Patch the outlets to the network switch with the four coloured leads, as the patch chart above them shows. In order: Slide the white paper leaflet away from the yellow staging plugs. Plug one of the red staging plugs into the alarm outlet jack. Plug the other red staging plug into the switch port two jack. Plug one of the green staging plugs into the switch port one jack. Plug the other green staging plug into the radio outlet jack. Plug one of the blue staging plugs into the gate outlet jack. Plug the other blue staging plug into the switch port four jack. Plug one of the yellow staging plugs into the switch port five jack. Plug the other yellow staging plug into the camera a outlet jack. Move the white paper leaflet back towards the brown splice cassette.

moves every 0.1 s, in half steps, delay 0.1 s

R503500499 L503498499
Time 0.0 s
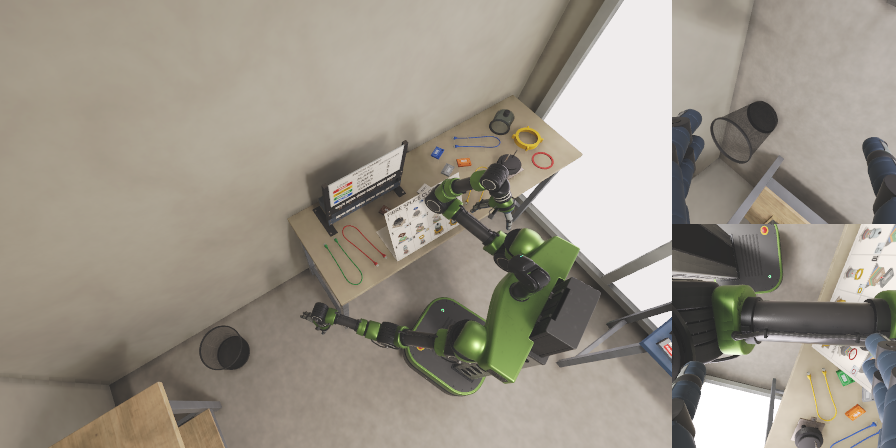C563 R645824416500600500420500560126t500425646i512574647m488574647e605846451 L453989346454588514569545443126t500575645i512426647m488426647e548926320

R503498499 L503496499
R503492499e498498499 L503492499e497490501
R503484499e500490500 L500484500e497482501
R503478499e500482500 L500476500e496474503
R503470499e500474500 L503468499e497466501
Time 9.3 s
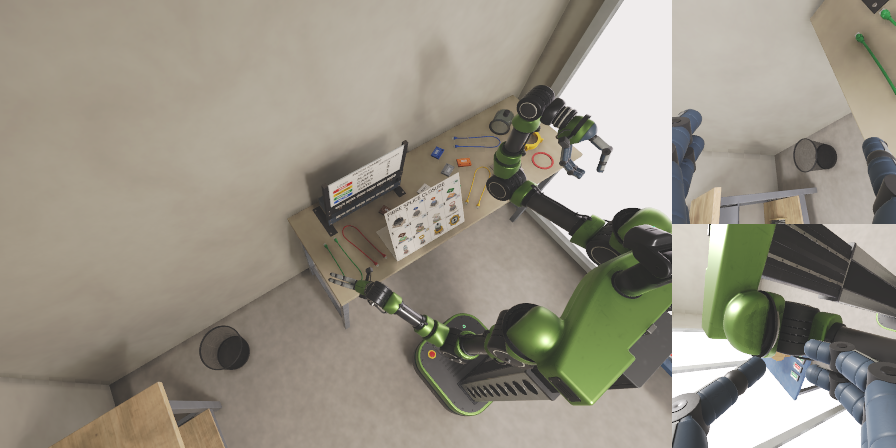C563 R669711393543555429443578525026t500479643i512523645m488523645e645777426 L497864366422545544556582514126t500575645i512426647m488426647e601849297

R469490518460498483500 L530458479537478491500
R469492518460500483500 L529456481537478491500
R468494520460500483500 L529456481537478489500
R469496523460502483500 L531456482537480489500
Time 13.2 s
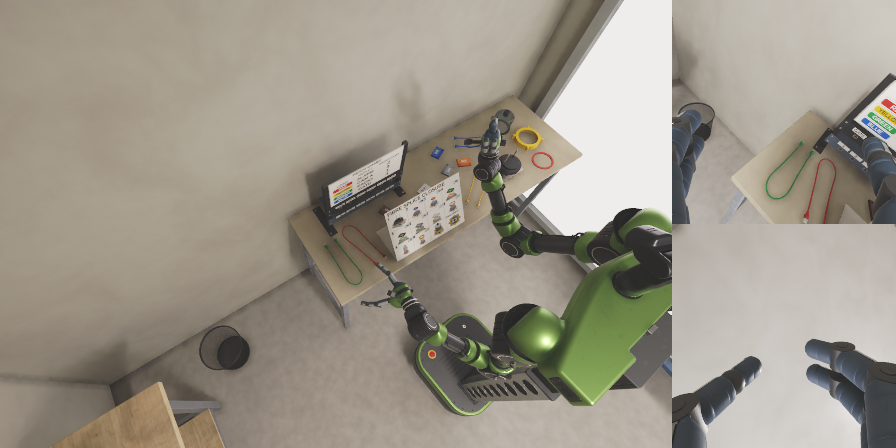C563 R615721436466414462481546413036t500473645i512526646m488526646e671836393 L525823348420539546537472588126t500575645i512426647m488426647e633849282

hold
R492516507493506488500
R480534519484514477500
R474550525480520468500
R474556525481520466500
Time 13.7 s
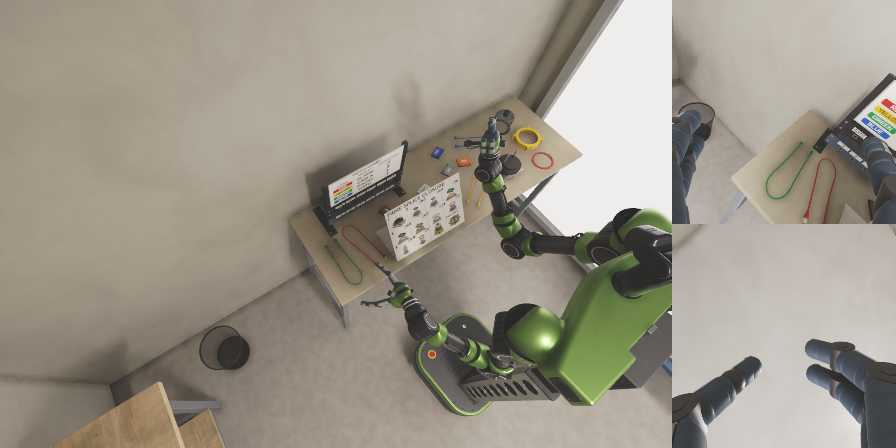C563 R613723437459415467481543412036t500473645i512526646m488526646e673837392 L525823348420539546537472588126t500575645i512426647m488426647e634849282

R478558523482520464500
R480562524484520464500
R481564520484520464500
R483564521485520462500
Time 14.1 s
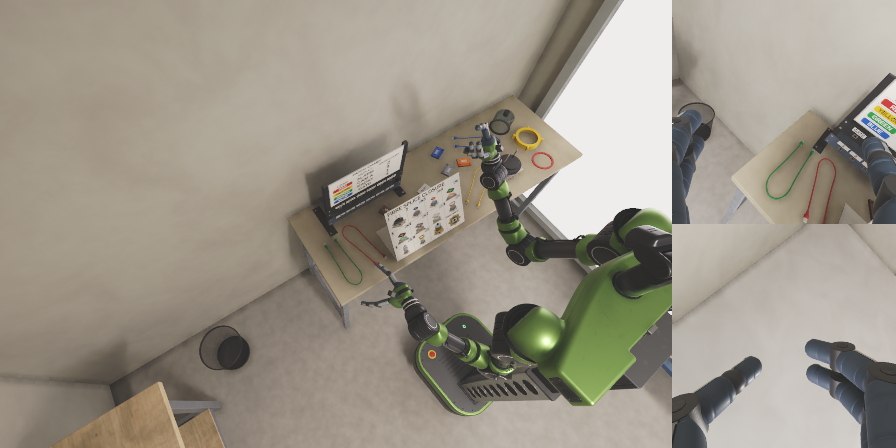C563 R608734442439423483478537410036t500473645i512526646m488526646e678842386 L525823348420539546537472588126t500575645i512426647m488426647e634849282

R485566517485518462500
R488568516488516461500
R487570514489514459500
R486570515489514459500
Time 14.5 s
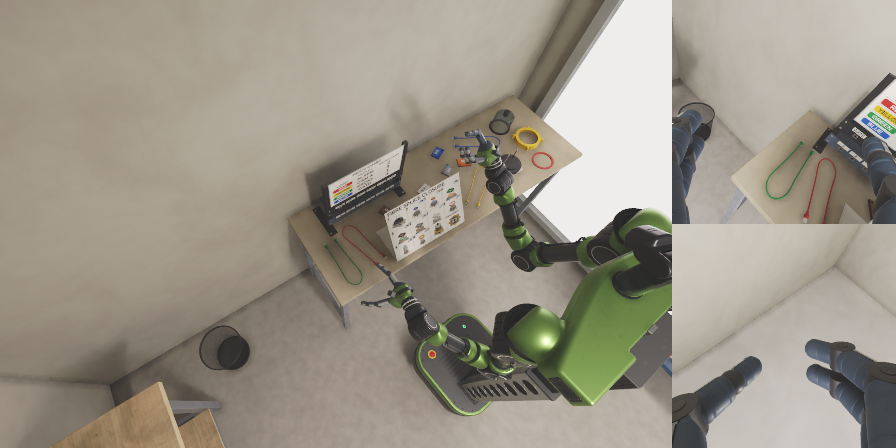C563 R604746447421439497476534409036t500473645i512526646m488526646e683845381 L525823348420539546537472588126t500575645i512426647m488426647e634849282

R488570516490512457500
R487570518491512458500
R488570516492510456500
R486570515492508456500
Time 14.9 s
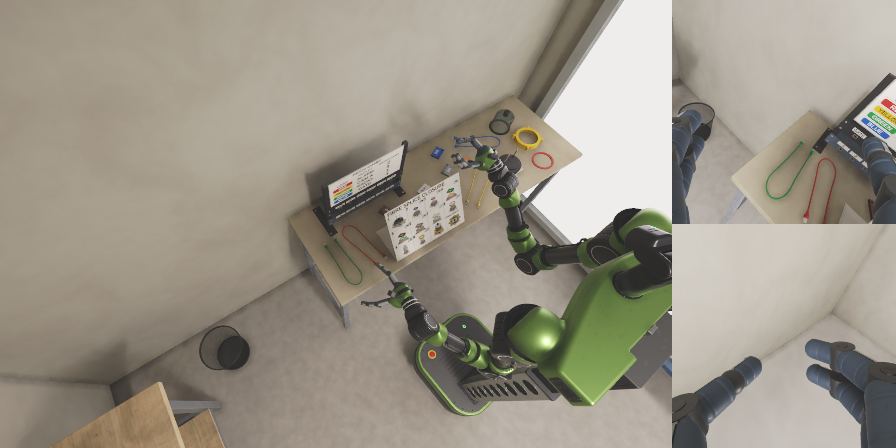C563 R602758450409458506478534409036t500473645i512526646m488526646e686846379 L525823348420539546537472588126t500575645i512426647m488426647e634849282

R485570517492506456500
R485570517494504457500
R486570520494502457500
R486570520495502455500
